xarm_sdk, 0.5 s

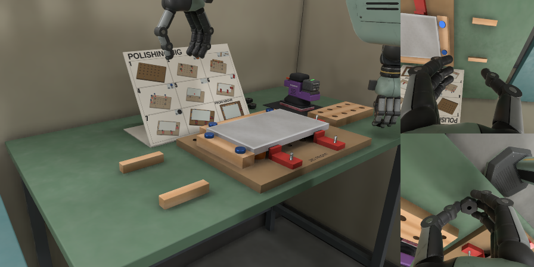R 337 -358 49, 1 0 -100, -83 56 -1, 25, tips 0 -19 144, 23 15 145, 0 24 147, -23 14 145. L 380 332 305, 0 0 -100, -19 98 0, 54, tips 0 37 145, 23 -35 146, 0 -35 146, -23 -35 146. Base. Camera -336 654 405, 83 -43 -36, -45 -89 0
right.set_servo_cartesian([336.9, -357.5, 48.9, -179.7, 0.3, -123.7])
right.set_gripper_position(168)
right.move_thumb(0.0, -19.2, 143.6)
right.move_index(23.0, 14.9, 145.2)
right.move_middle(0.0, 23.5, 147.5)
right.move_ring(-23.0, 13.9, 145.3)
left.set_servo_cartesian([380.0, 331.7, 304.8, -180.0, 0.1, -169.1])
left.set_gripper_position(361)
left.move_thumb(0.0, 36.6, 144.6)
left.move_index(23.0, -35.3, 146.2)
left.move_middle(0.0, -34.7, 146.2)
left.move_ring(-23.0, -34.8, 146.3)
base.move(0.0, 0.0, 0.0)

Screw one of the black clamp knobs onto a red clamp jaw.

right.set_servo_cartesian([366.2, -318.0, 61.2, -179.9, 0.0, -73.2])
right.set_gripper_position(68)
right.move_thumb(0.0, -11.7, 141.0)
right.move_index(23.0, 14.5, 145.3)
right.move_middle(0.0, 9.5, 143.7)
right.move_ring(-23.0, 12.6, 145.2)
left.set_servo_cartesian([381.2, 331.9, 304.3, -179.9, 0.1, -169.1])
left.set_gripper_position(367)
left.move_thumb(0.0, 37.3, 144.6)
left.move_index(23.0, -36.0, 146.2)
left.move_middle(0.0, -34.2, 146.3)
left.move_ring(-23.0, -35.2, 146.4)
base.move(0.0, -0.1, 0.0)
